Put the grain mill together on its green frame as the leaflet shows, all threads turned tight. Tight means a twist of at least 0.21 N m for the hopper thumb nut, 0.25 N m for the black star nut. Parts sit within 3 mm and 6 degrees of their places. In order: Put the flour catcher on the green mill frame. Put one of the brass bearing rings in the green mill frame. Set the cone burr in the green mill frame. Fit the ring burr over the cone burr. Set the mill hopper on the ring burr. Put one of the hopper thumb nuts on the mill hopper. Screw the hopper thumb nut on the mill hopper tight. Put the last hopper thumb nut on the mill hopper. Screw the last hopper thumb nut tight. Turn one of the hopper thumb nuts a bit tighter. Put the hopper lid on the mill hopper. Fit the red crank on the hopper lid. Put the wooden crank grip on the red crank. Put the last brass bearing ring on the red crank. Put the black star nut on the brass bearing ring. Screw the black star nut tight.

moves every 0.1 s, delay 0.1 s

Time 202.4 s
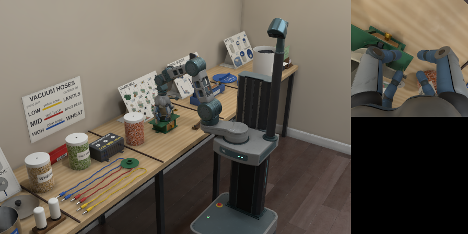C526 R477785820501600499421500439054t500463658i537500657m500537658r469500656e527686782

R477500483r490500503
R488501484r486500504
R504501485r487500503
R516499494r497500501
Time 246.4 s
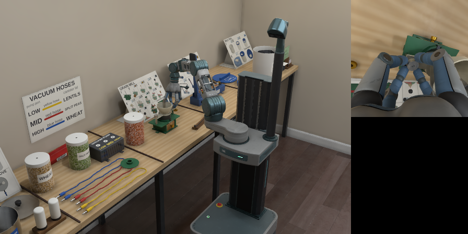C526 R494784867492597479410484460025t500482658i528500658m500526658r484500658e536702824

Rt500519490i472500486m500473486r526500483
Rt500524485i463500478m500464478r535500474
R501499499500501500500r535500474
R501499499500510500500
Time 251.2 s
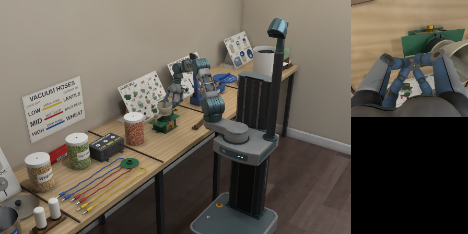C526 R496785866483597485402484506016t500490654i525500656m500525657r490500654e539697817

hold
hold
R500500500
hold
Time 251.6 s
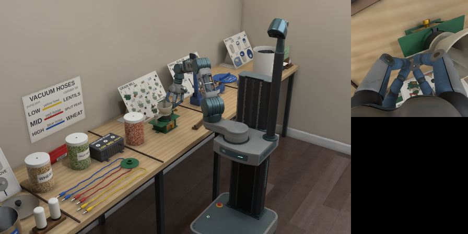C526 R496785866481597487403484517016t500490654i525500656m500525657r490500654e539696817

Ri465501479m501464477r525501483
R499500499i465501479m501464477r524501483
R500500500500500500500i465501479m501464477r524502483
Rt500515491i465502478m502463476r524502483
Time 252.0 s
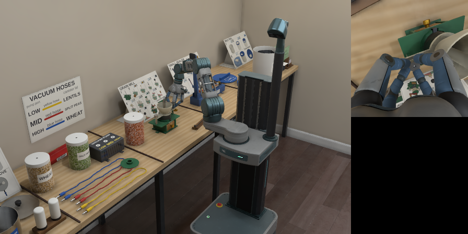C526 R496785866481597487403483516016t500490654i525500656m500525657r490500654e539697817

Ri465502478m502463476r524502483
Rt500514491r523500483
hold
Rt500506496i481500491m500480490r511500493
Rt500498500i499500500m500501500r498500500
Rt500496500i502500500m500502500r496500500
Rt500494500i504500500m500504500r494500500
Rt500484501i509500500m500508499r485500501
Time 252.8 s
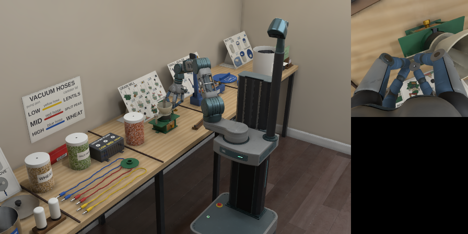C526 R496785866481597487403483516022t500487654i528500657m500528658r487500654e539697817

Rt500485502i511500500m500508499r485500502
Rt500489503i507500501m500503500r488500503
Rt500495502i499500500m500496500r493500502
R498499500500492499500i494500500
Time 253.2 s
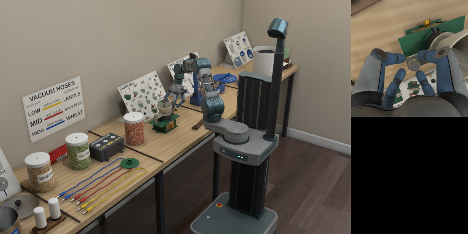C526 R496785866481597487403484516044t500472657i537500657m500534657r473500656e539697817

R496499500500476499500i493500500
R494499500500464500500
R495499501500460500500
R497500501500469500500t500505500i495500500m500496500r504500500
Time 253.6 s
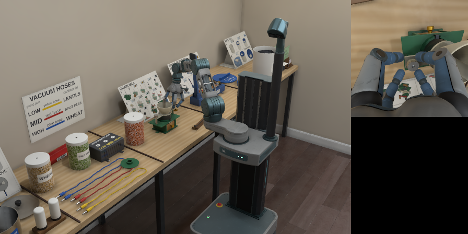C526 R494785866488597481403484480040t500470657i530500657m500530657r470500657e536701822

R499500501500485500500
Ri495500500m500496500
Rt500505500i501500500m500496500r504500500
R500500500500500500500t500505500m500496500r504500500
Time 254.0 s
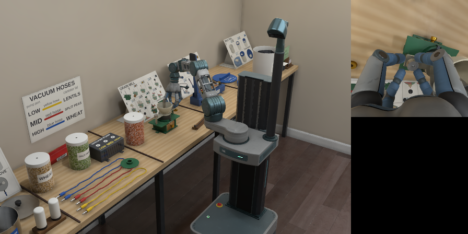C526 R494784866493597479410484460032t500475657i527500658m500526657r474500657e536703824

Rt500505500i501500499m500501500r504500500
Rt500505500r504500501
Rt500505500r504500500
Rt500505500r504500500
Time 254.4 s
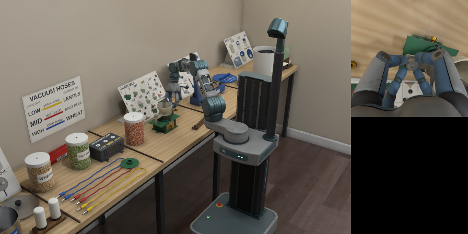C526 R494784866493597479410484460026t500482657i529500657m500527658r479500657e536703824

Rt500505500r505500500
Rt500499500i501500500r505500500
Rr505500500
Rr505500500
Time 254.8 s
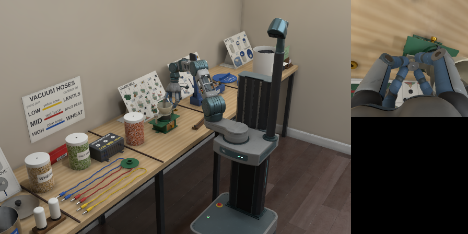C526 R494784867493597479410484460025t500484658i529500657m500527658r484500658e536703824

Rt500505498i495500498m500494498r505500497
Rt500512495i486500495m500485494r514500492
Rt500514493i481500492m500481491r519500488
R500500499500503500500t500515492i479500490m500479489r523500486
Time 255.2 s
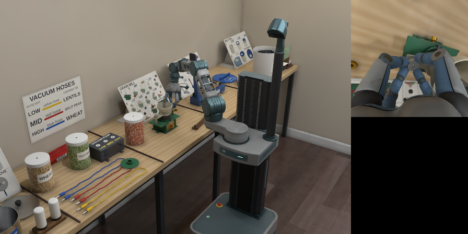C526 R494785867493598479410484460020t500486657i527500656m500525657r485500657e536703824

R500499498500508500500t500516491i476500488m500476487r526500483
R500499497500512500500t500518490i472500486m500473485r529500481
R501499497499514500500t500520488i469500483m500470482r532500477
R501499497499515500500t500522486i466500480m500467479r535500474
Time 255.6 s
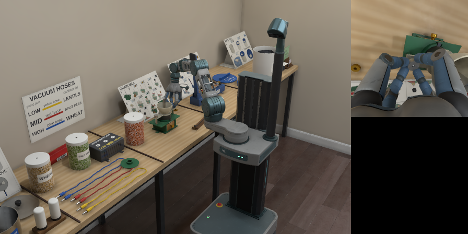C526 R494785867489598481405484472019t500486656i527500656m500525657r485500657e536701822

R500500496499515500500
R499499496499512500500m500466479r530500478
R498499496499507500500m500465478
hold
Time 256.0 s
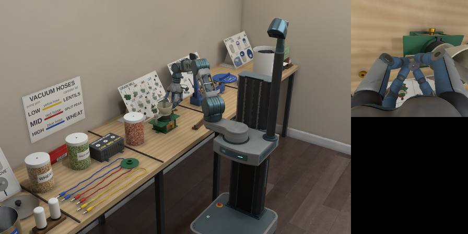C526 R495785867486597482402484487018t500487656i527500656m500525657r488500656e537699820

hold
R497498495499507499500
R497498493499514499500i465501479r529501479
R497498492500517500500
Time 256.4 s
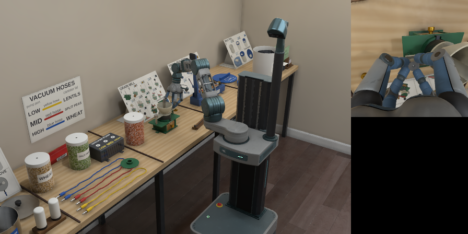C526 R495785866485597483401485497019t500487656i527500656m500525657r488500656e538699819

R497498492500516500500
R496498493499510500500
R495498494499504500500
R495498494
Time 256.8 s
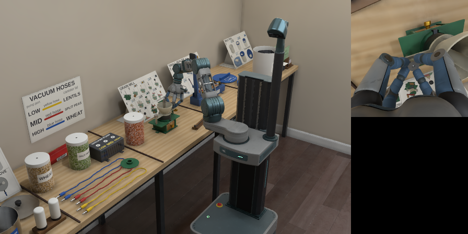C526 R495785866483598486402485512019t500487656i526500656m500525657r488500656e538697817

hold
Rt500521487i466501479r529501479
R496498494t500511494i482501491m500481491r516501491
R496498495t500500499i500500501m500501500r501500500
R497499496t500498500i502500500m500502500r498500500
R497499496t500496500i504500500m500504500r497500499
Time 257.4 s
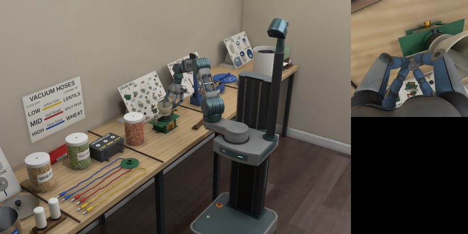C526 R495784866483598486402485511022t500485656i527500657m500526657r485500657e538697817

R497500497499494500500t500488500i510500500m500509500r488500499
R496500499500481500500t500486500i507500500m500508500r486500499
R498494502500478500500t500487500i508500501r485500499
R501484504500487500500t500494501i502500501m500500501r493500501
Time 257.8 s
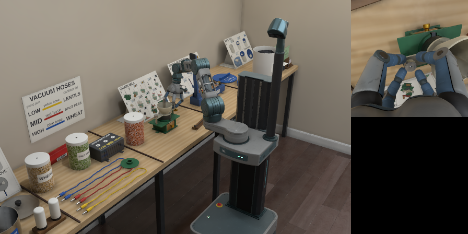C526 R494784865486598483401485495043t500472657i534500657m500534657r473500656e537699819

R505475504502497498500t500499501i498500501m500496501r498500501
R505471502506500495500i495500500m500496500
R503471499510500493500
R502472497513500491500
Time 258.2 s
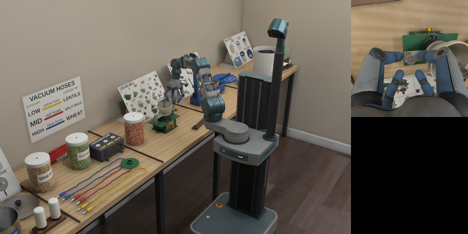C526 R496774867491599488401490488043t500469658i533500657m500531658r468500657e536695813

R503473496511500491500
R502474497
R501471498t500495500i505500500m500505500r495500500
R500463497
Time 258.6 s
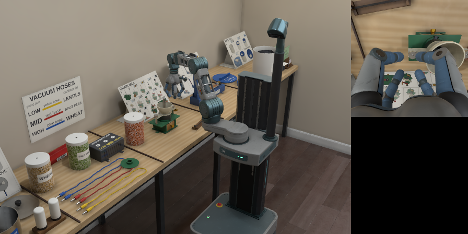C526 R497763866500600499401500487043t500469658i532500657m500531657r469500657e534691804

R496464482i504500500r496500500
R490475461
R486487445
R486494440
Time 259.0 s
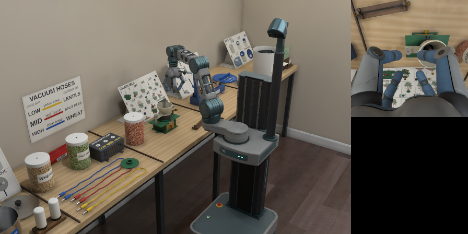C526 R494750855500600500401500487052t500464658i536500657m500536657r464500657e535687793

R487498440
R486500440
R485500439
R486500439
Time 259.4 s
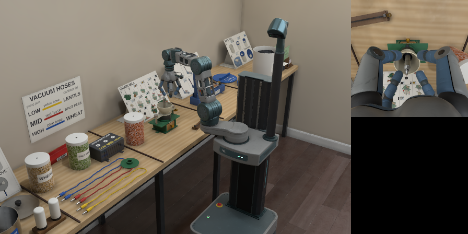C526 R488749829500600500401500487052t500464658i536500657m500536657r464500657e537682774

R485500440500500500500
R484501440
R481505441
R477510444
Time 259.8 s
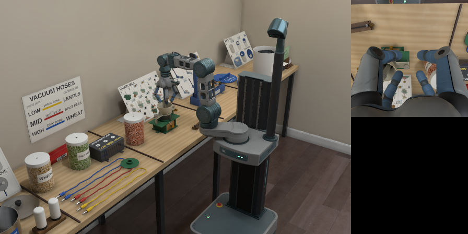C526 R482750804500600500401500487052t500464658i536500657m500536657r464500657e540681759

R472516448
R467521452
R464524455
R464525457
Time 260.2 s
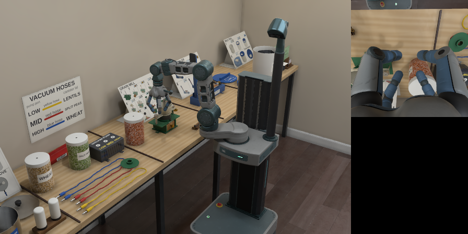C526 R469757782501600500401501487052t500464658i536500657m500536657r464500657e533682753

R464525456
R464525456
R464525456
R463525457
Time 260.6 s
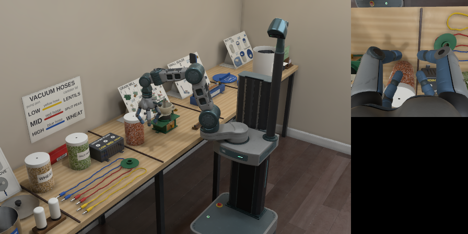C526 R454768763501600500401501487052t500464658i536500657m500536657r464500657e521686748

R463525457
R463525457
R464525457
R465525459
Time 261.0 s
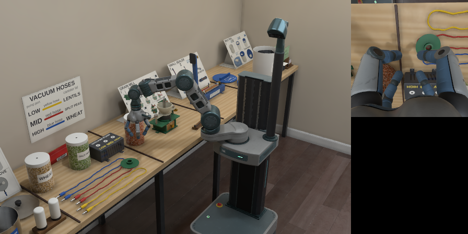C526 R439778745501600500401501487052t500464658i536500657m500536657r464500657e506695741

R472527467
R484529481
R493523494
R498511500
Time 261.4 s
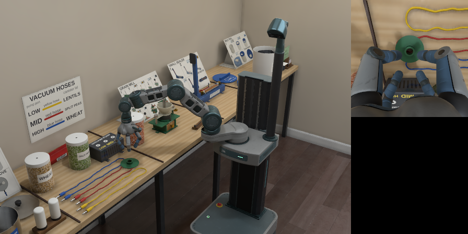C526 R430790733501600500401501487052t500464658i536500657m500536657r464500657e498704737

R499503501
hold
hold
R500512502
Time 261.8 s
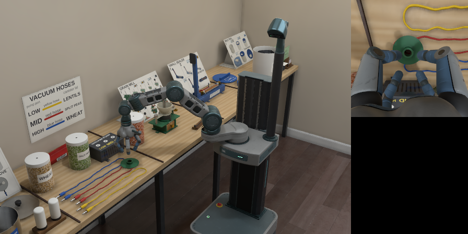C526 R429792733500600500401500487052t500464658i536500657m500536657r464500657e498704737

R501526503
R501534504
R501534503
R501529502
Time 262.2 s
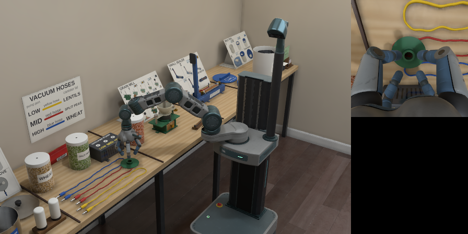C526 R429802734500600500401500487052t500464658i536500657m500536657r464500657e494708737

R500523501
R500517501
R500513501
R500507500
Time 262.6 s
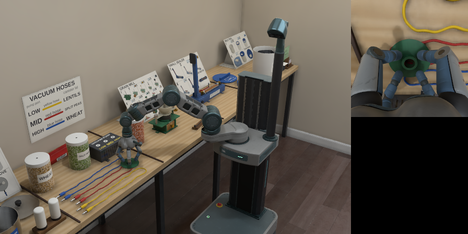C526 R429812734500600500401500487052t500464658i536500657m500536657r464500657e492712737

hold
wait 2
Rt500499500
R501501500t500505500i495500500m500495500r505500500
hold
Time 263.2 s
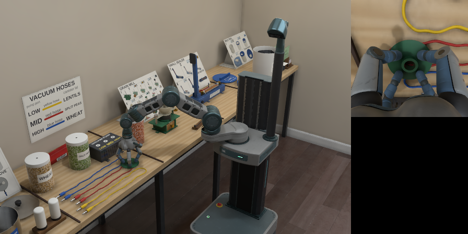C526 R430813734500600500401500487051t500465657i535500657m500535657r465500657e492712737

Rt500505500
Rt500505500i495500500m500495500r505500500
Rt500505500i495500500r505500500
Rt500505500m500495500
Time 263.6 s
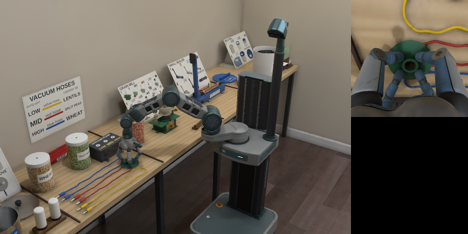C526 R430813734500600500401500487039t500472658i529500657m500530657r471500657e492712737

Rt500505500i495500500m500495500r505500500
Rt500505500i498500500m500495500r505500500
Rt500500499i501500500m500499500r505500500
Rt500503498i495500498m500495498r503500498
Rt500507497i489500496m500490496r509500496
Rt500511496i483500493m500485493r513500493
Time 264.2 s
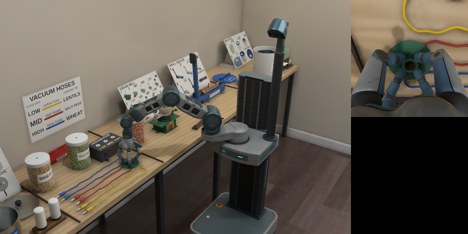C526 R430813734500600500401500487032t500475657i526500657m500526657r475500657e492712737

Rm500485494r514500494
Ri484500493m500485493
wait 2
R499490500
R499479500
R501466501
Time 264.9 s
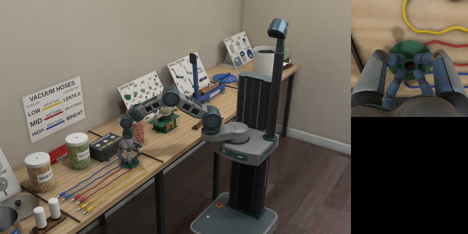C526 R429810734500600500401500487031t500476657i526500657m500526657r475500657e493710737

R505459504
R514455515
R524457526
R532461534
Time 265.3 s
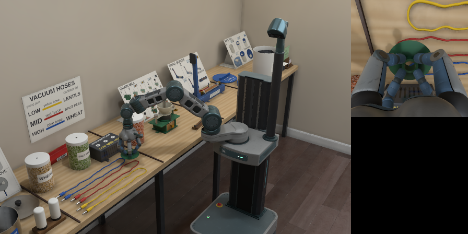C526 R433793738500600500401500487031t500476657i526500657m500526657r475500657e502699740

R536465537
R537467538
R537467538
R537468538
